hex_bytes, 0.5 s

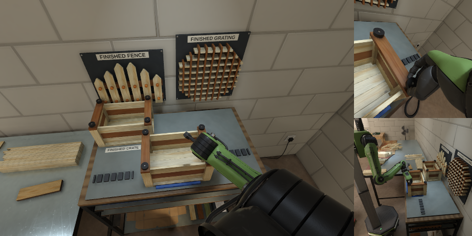R 144 645 367, -8 100 -1, 80 7 59, 20, tips 11 27 124, 25 61 124, 3 64 125, -10 43 56. Base. Head -35 47. Camera 1685, 0 73 68, 100 0 0

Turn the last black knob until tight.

7FC80B8007E9813722B9F7655D88E183D8F78557E194B88E800800800800800800800800
